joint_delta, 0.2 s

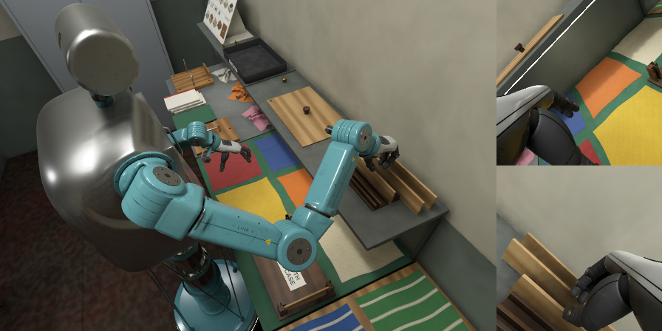R joints 44 31 -23 93 23 -83 28, 588 -302 420, 12 -2 -99, 98 -14 12, 16, tips 15 31 124, 21 62 125, 4 62 125. L joints -11 14 -28 127 -8 -75 22, 322 124 224, 0 0 -100, -99 17 0, 96, tips 15 12 123, 21 -106 124, 4 -106 125. Torso joints 528. Base. Camera 58 -636 1064, 26 63 -73, 86 -50 -12

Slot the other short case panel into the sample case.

R487499499495495516501501t500500500m500500500
